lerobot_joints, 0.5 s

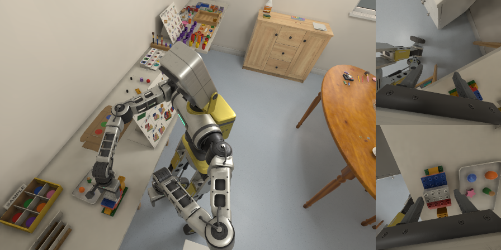R joints 79 -4 -95 58 -98 80 14, 487 64 886, 1 1 -100, 76 -65 0, 74. L joints 97 64 -110 141 81 -79 -9, 279 210 947, 0 0 -100, 100 7 0, 74. Torso joints 450. Base. Camera 421 579 1892, -34 -58 -74, -91 41 10
{"right_j1.pos": 78.7, "right_j2.pos": -3.7, "right_j3.pos": -94.8, "right_j4.pos": 58.2, "right_j5.pos": -97.5, "right_j6.pos": 79.7, "right_j7.pos": 13.8, "right_grip.pos": 68, "left_j1.pos": 96.5, "left_j2.pos": 63.8, "left_j3.pos": -109.9, "left_j4.pos": 140.7, "left_j5.pos": 81.1, "left_j6.pos": -79.0, "left_j7.pos": -8.9, "left_grip.pos": 68, "t1.pos": 450.2, "forward.pos": 0.0, "left.pos": 0.0, "turn_left.pos": 0.0}

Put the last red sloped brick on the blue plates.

{"right_j1.pos": 82.1, "right_j2.pos": 18.0, "right_j3.pos": -93.4, "right_j4.pos": 81.3, "right_j5.pos": -96.5, "right_j6.pos": 82.4, "right_j7.pos": 23.7, "right_grip.pos": 72, "left_j1.pos": 96.5, "left_j2.pos": 63.9, "left_j3.pos": -109.9, "left_j4.pos": 140.7, "left_j5.pos": 81.0, "left_j6.pos": -79.0, "left_j7.pos": -8.9, "left_grip.pos": 68, "t1.pos": 450.2, "forward.pos": 0.0, "left.pos": 0.1, "turn_left.pos": 0.0}
